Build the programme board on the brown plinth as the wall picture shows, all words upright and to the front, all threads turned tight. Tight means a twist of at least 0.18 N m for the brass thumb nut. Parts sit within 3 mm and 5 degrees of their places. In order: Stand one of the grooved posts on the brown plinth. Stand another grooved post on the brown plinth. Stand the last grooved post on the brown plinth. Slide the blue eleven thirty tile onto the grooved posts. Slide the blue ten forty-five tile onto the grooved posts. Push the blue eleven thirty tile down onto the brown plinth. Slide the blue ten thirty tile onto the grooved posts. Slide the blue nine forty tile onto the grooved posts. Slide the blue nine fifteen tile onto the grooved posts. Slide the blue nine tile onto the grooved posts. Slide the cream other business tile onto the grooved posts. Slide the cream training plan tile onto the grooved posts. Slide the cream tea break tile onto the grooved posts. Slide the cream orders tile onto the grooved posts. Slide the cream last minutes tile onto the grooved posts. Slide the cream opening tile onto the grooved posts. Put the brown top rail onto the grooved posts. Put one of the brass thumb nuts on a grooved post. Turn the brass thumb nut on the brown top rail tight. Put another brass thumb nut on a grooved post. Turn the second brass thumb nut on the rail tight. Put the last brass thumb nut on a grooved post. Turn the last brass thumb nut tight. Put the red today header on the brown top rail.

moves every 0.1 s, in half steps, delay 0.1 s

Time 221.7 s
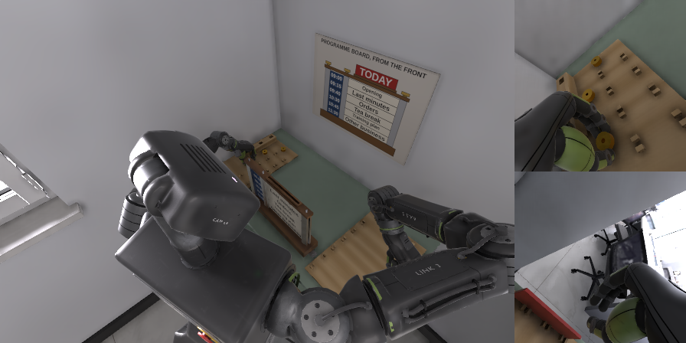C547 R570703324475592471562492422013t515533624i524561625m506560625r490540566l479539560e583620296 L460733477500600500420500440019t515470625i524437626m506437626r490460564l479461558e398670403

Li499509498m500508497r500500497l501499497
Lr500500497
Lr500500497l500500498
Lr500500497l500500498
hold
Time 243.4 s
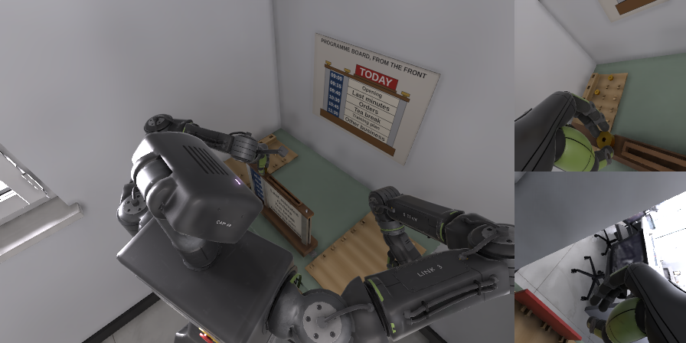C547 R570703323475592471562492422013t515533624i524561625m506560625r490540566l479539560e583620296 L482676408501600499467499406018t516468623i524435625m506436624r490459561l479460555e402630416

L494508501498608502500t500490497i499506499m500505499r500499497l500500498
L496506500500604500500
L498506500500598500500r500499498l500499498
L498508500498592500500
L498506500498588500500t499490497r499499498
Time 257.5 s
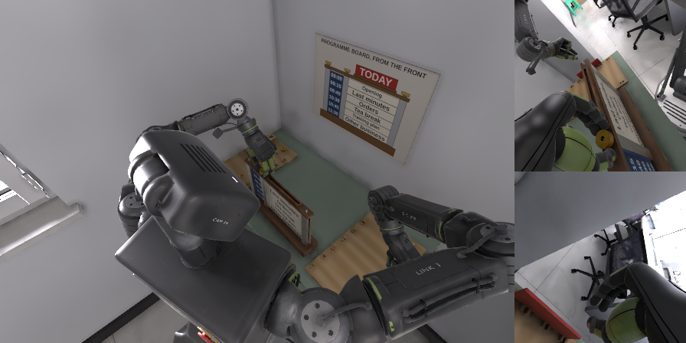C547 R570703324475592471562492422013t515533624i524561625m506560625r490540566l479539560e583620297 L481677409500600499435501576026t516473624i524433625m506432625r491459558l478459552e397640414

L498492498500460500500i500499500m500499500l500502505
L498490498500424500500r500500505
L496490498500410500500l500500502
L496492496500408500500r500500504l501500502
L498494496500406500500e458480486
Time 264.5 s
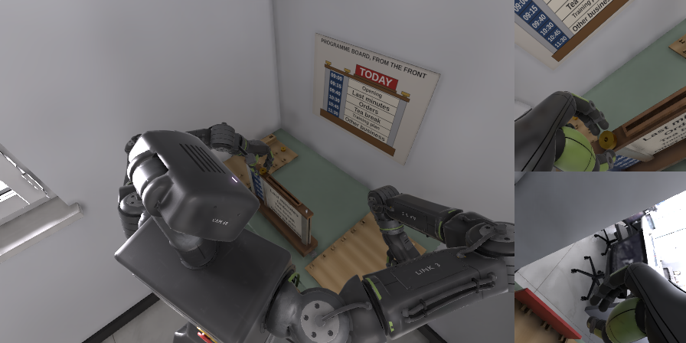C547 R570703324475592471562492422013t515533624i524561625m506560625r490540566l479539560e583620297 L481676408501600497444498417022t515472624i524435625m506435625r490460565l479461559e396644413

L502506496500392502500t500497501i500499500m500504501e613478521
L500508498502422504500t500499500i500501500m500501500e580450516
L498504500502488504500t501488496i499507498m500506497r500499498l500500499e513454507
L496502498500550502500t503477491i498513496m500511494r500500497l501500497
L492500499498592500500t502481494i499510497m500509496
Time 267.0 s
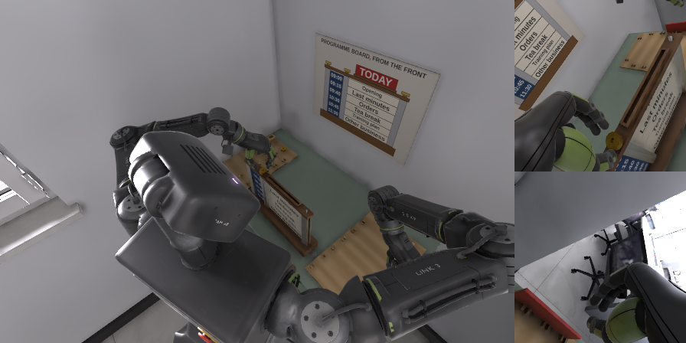C547 R570703324475592471562492422013t515533624i524561625m506560625r490540566l479539560e583620297 L481671412501600498401501489029t516475624i524431626m507431625r490460565l479461559e382632409

L496514597500470500500l500500501
L493534613500456500500
L488546620500446500500
L484556620502442502500
L481564614502440502500
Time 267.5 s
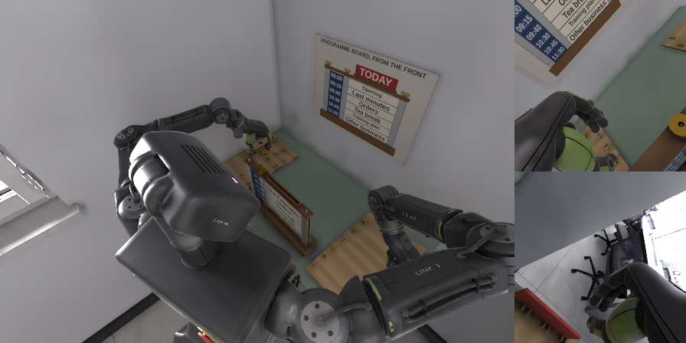C547 R570703324475592471562492422013t515533624i524561625m506560625r490540566l479539560e583620297 L480678441500600498411499454037t515479625i524427626m506427625r490460566l478461560e385636411

L477572609502440500500e525518508
L470574599502446500500
L466574584502456500500
L466570562502468500500
L471554537502484500500
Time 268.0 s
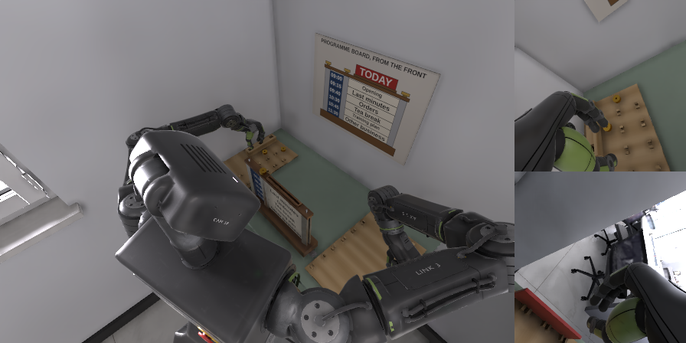C547 R570703324475592471562492422013t515533624i524561625m506560625r490540566l479539560e583620296 L472698467500600498442498419037t515479625i524427626m506427625r490460566l478461560e391642412

L482534518502494500500
hold
L498500498
L500498498502500500500
L500498498
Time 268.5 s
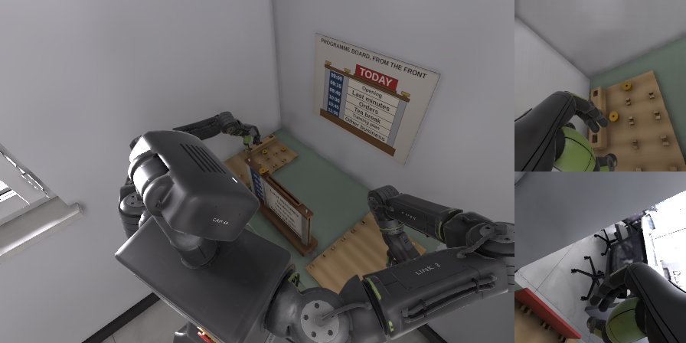C547 R570703324475592471562492422013t515533624i524561625m506560625r490540566l479539560e583620296 L469705471500600499446499416037t515479625i524427626m506427625r490460566l478461560e391644411

hold
hold
hold
L502496496
hold
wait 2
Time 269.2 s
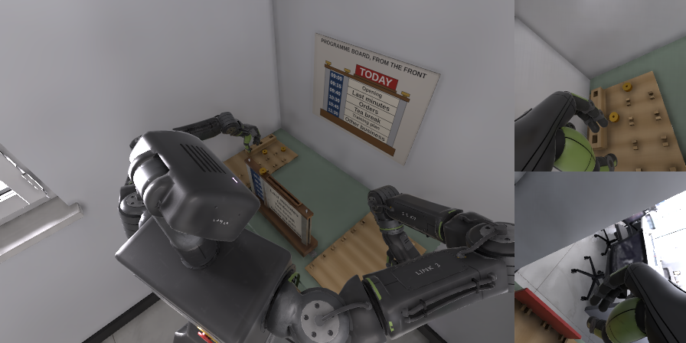C547 R570703324475592471562492422013t515533624i524561625m506560625r490540566l479539560e583620296 L469705471500600499446499416037t515479625i524427626m506427625r490460566l478461560e391644411

B501501497
B502504485
B504509467
B505514451
B506516444
B506516446
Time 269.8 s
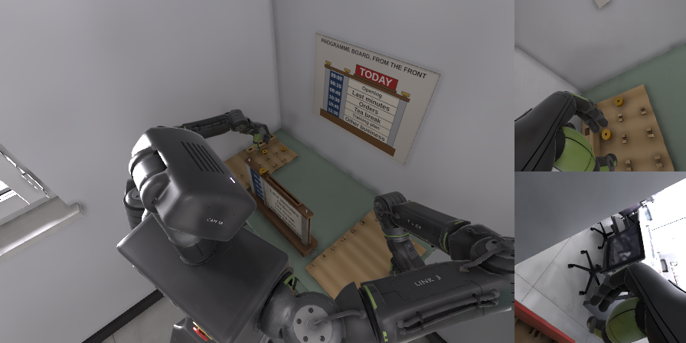C547 R569703313471592474551492414013t515533624i524561625m506560625r490540566l479539560e579620284 L489705472500600499435499424037t515479625i524427626m506427625r490460566l478461560e403644424

B505513457
B503508473
hold
hold
hold
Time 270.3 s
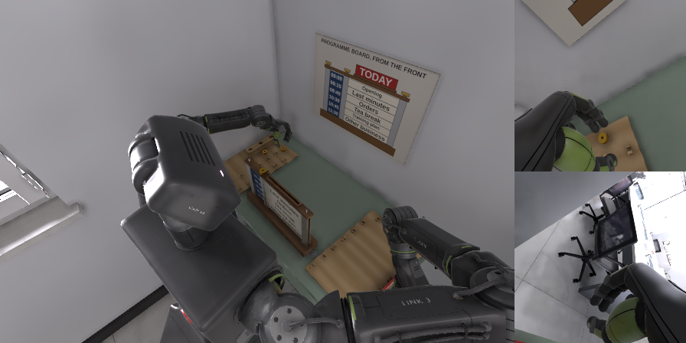C547 R567703307469592477543492410013t515533624i524561625m506560625r490540566l479539560e575620277 L502705472500600499429499430037t515479625i524427626m506427625r490460566l478461560e412644431

hold
hold
hold
hold
hold
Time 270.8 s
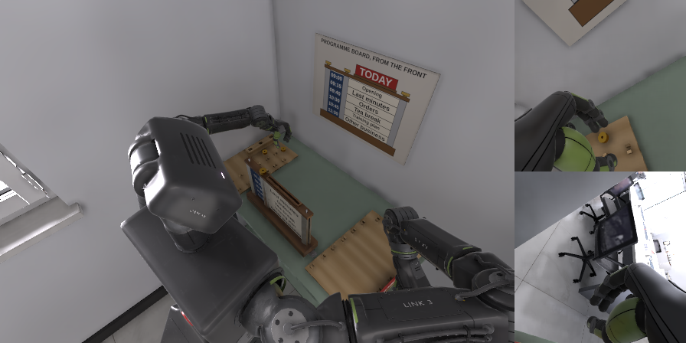C547 R567703307469592477544492410013t515533624i524561625m506560625r490540566l479539560e575620277 L501705472500600499429499430037t515479625i524427626m506427625r490460566l478461560e412644431

L499502512500498500500
L501510532500494500500
L504528558500482500500
L505548576500468500500
L503566576502464500500
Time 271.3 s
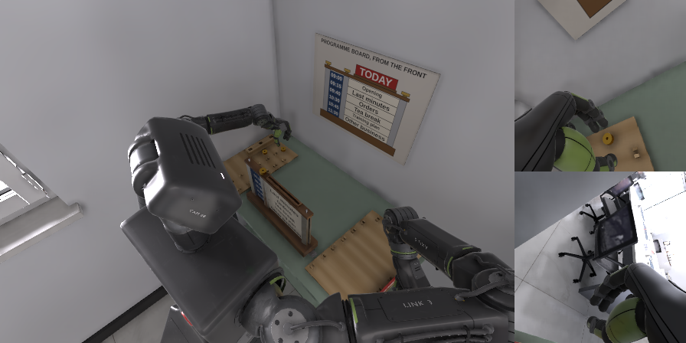C547 R567703307469592477544492410013t515533624i524561625m506560625r490540566l479539560e575620277 L502710482500600499436499423037t515479625i524427626m506427625r490460566l478461560e420647431

L504574564502466498500
L502566536502478498500
L499546512
L496524500
hold
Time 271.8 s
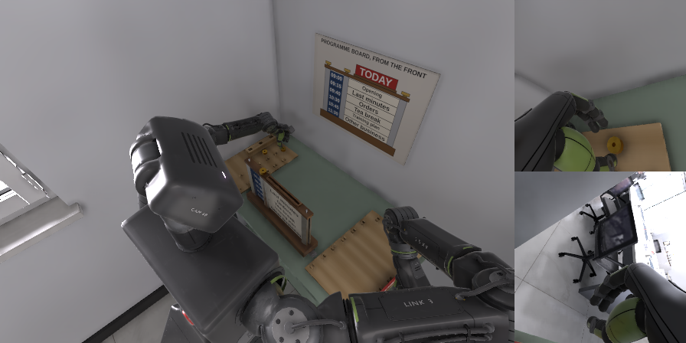C547 R567703307469592477544492410013t515533624i524561625m506560625r490540566l479539560e575620277 L503726493501600499452500412037t515479625i524427626m506427625r490460566l478461560e432655428

hold
hold
L500516498500500502500
L500532496
L500530496
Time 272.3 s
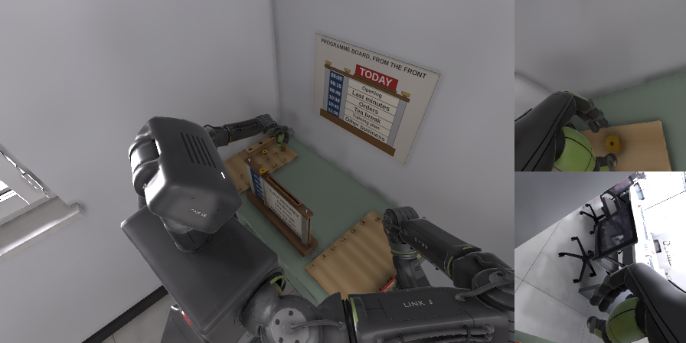C547 R567703307469592477544492410013t515533624i524561625m506560625r490540566l479539560e575620277 L503729493500600499452500412037t515479625i524427626m506427625r490460566l478461560e434656427

L500518498
L498508498
hold
hold
Lt500494500i500506500m500505500
hold
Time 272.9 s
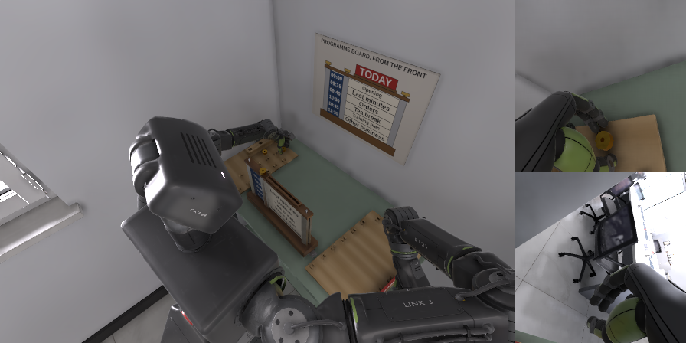C547 R567703307469592477544492410013t515533624i524561625m506560625r490540566l479539560e575620277 L503733493500600500452500412037t515479625i524427626m506427625r490460566l478461560e436658426

Lt500494500i500507500m500505500
Lt500495500i500507500m500505500
Lt500495500i500507500m500505500
Lt500495500i500507500m500505500
Lt500500499i500501499m500503500
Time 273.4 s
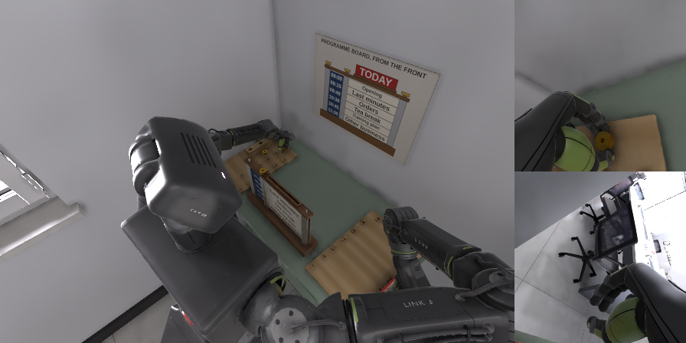C547 R567703307469592477544492410013t515533624i524561625m506560625r490540566l479539560e575620277 L503733493500600500452500412021t515472625i524437626m506435626r490460566l478461560e436658426

Lt500493498i499504498m500502499l501500499
Lt501487497i499506498m500504498r500500497l501500497
Lt502483495i499509497m500506497
Lr500500497l501500497
Lt501487497i498509498r500500497l501500497
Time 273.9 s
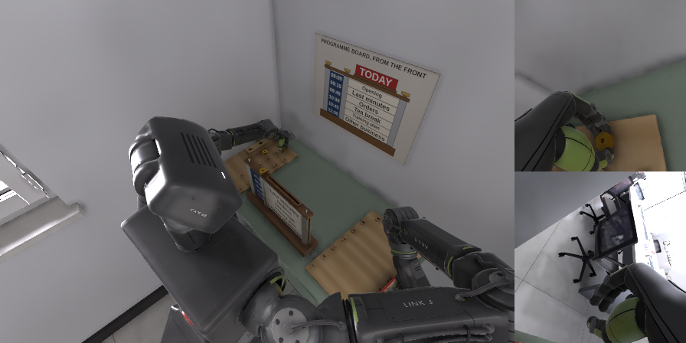C547 R567703307469592477544492410013t515533624i524561625m506560625r490540566l479539560e575620277 L503733493500600500452500412018t515470624i524438626m507436625r490460563l479461557e436658426

Lt501489497i498507498m499505498
Lr500500497l500500498
Lr500500497l500500498
L498494498l500499498
L498480498
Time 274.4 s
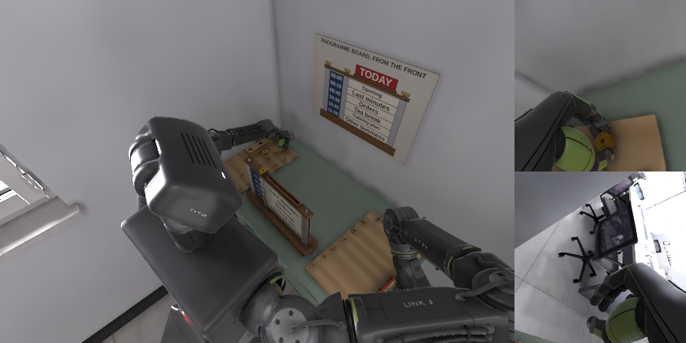C547 R567703307469592477544492410013t515533624i524561625m506560625r490540566l479539560e575620277 L503733493500600500452500412018t515471624i524438626m506437625r490460559l479461553e435658426

L499460494r500499498l500499499
L499438472e462466520
L497424446
L496418418t501488497r499499499l500499499
L498420396t501486496i499508498m500505498
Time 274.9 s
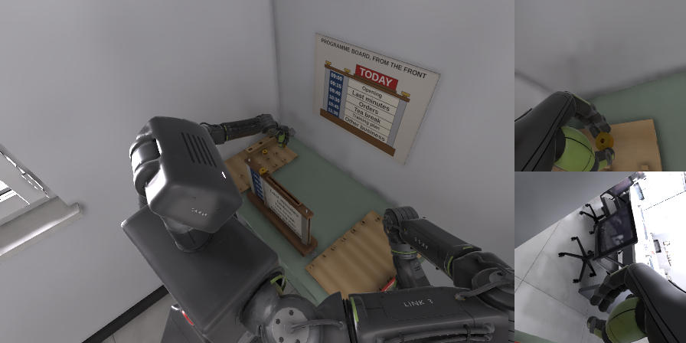C547 R567703307469592477544492410013t515533624i524561625m506560625r490540566l479539560e575620277 L503719485500600500452500412018t515471624i524438626m506437625r490459557l479460552e423650430

L501426383t502485496i499509498m500506498r500499499l500499499
L504430381t502484495i498509497r500498499
L506434379i498509497e486480503
L506436377e502480504
L508438377498496500500e517482504
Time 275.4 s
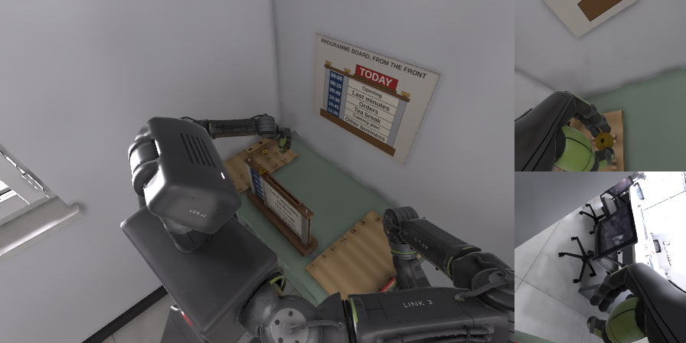C547 R567703307469592477544492410013t515533624i524561625m506560625r490540566l479539560e575620277 L504700454501600500452500412018t515470624i524438626m506436625r490457556l478458551e415644431

L508440375498494500500e534488503
L510440374498494502500e549486503
L512440374498494502500
L512444374500492502500
L514442374498492500500e594472491
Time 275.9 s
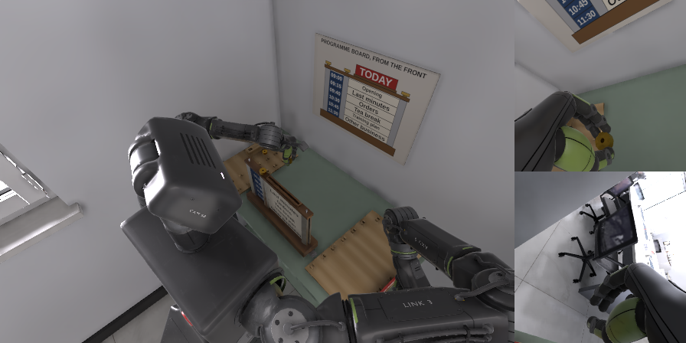C547 R567703307469592477544492410013t515533624i524561625m506560625r490540566l479539560e575620277 L507683418500600499458500409018t515470624i524438626m506436625r490457556l478458551e429640432

L513442372498494500500e601434486
Re500500500 L513444372498494502500e610404473
L513446372500492502500e614390455
L513448372500492502500e608382437
L514454378498494502500e595386422
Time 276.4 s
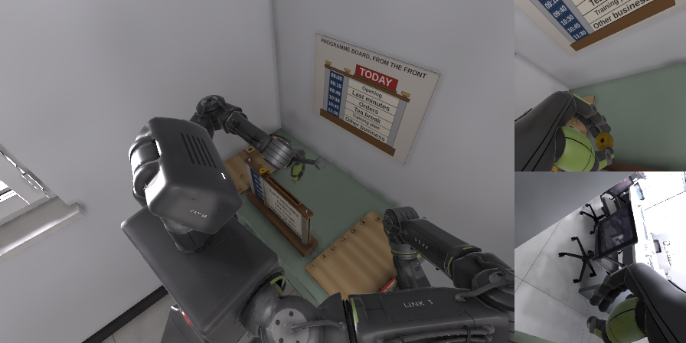C547 R567703306469592477544492410013t515533624i524561625m506560625r490540566l479539560e575620277 L511670387501600499464500407018t515470624i524438626m506436625r490457556l478458551e457616422

L513462390e576398416
L508480415498498500500e553426428
L502498443e533452447
L501516472e519474468
L499524492e511494485
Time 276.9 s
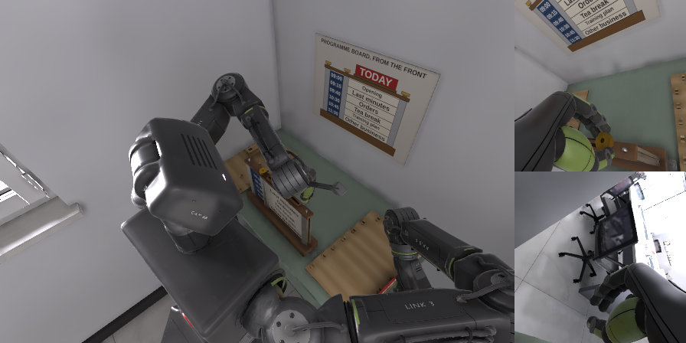C547 R567703306469592477544492410013t515533624i524561625m506560625r490540566l479539560e575620277 L514666364500600499467499406018t515470624i524438626m506436625r490457556l478458551e470597405

L498518500
hold
hold
hold
hold
L496498500t501485496i498510497m500507497
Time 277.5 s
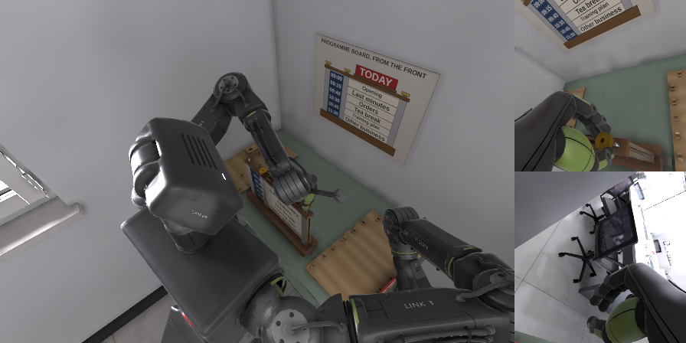C547 R567703306469592477544492410013t515533624i524561625m506560625r490540566l479539560e575620277 L514668364500600498466498406018t515470624i524438626m506436625r490457556l478458551e471598405

L494498503
hold
Lt501487497i499509497m500505498
Lt501489498i499507498m500504499
Lt501489497
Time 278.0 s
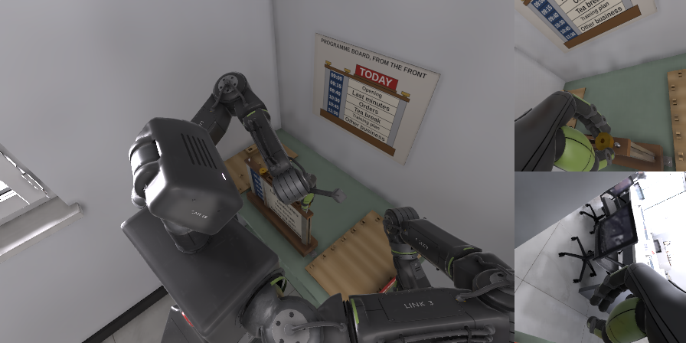C547 R567703306469592477544492410013t515533624i524561625m506560625r490540566l479539560e575620277 L513668364500600498466498406018t515471625i524439626m506437625r490457556l478458551e471598405

L498500500
L498508502
L496518502500500498500
L496526502500498496500
L498528504499498494500
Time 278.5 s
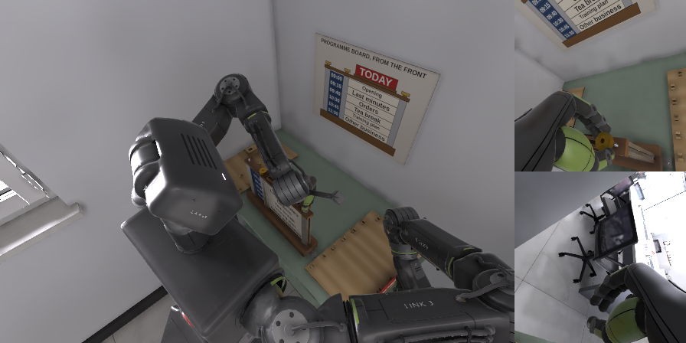C547 R567703306469592477544492410013t515533624i524561625m506560625r490540566l479539560e575620277 L514673365502600498467499405019t515471624i524439626m506436625r490457556l478458551e472600406

L498522502
L496514500
L496508500
L498506500
hold
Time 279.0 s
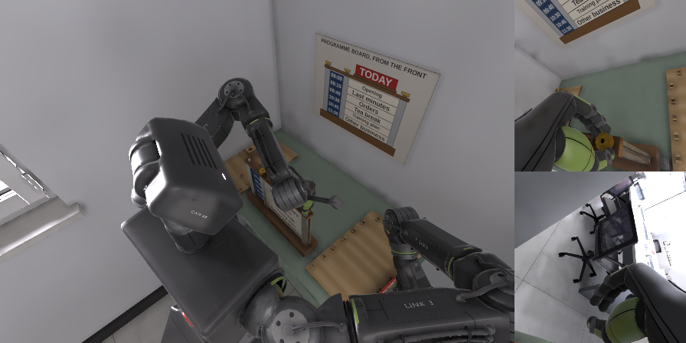C547 R567703306469592477544492410013t515533624i524561625m506560625r490540566l479539560e575620277 L514676365503600498467499405018t515471624i524439626m506437625r490457556l478458551e473603406

hold
L496500500500538500500t502486496i498509497m500506498
L498500500500576500500t502484496i498510497e448494543
L496500500500598500500
L496500498500610500500t501485496e406508570
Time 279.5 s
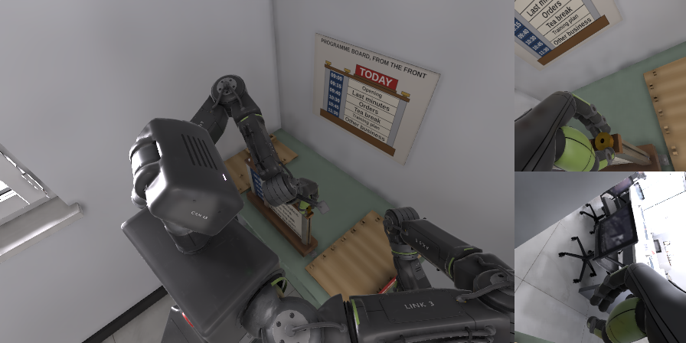C547 R567703306469592477544492410013t515533624i524561625m506560625r490540566l479539560e575620277 L514676365502600497428499430018t516471625i524439626m506437625r490457556l478458551e463602414

L496500498500612500500
L496500500500606500500e405516552
L496500500500594500500
L496500500500578500500e447492515
L498502500500568500500
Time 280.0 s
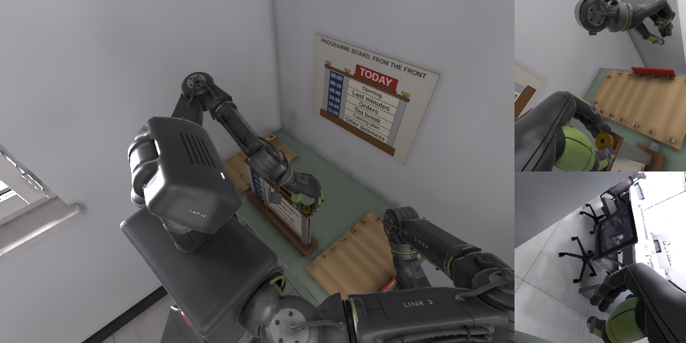C547 R567703306469592477544492410013t515533624i524561625m506560625r490540566l479539560e575620277 L513676365499600496402499520018t516471625i524439626m506437625r490457556l478458551e442604425

L498500500498566500500
L498500500498564500500
L498500500498560500500e497546514
L498500498500560500500e504582522
L498500500500566500500e514602519
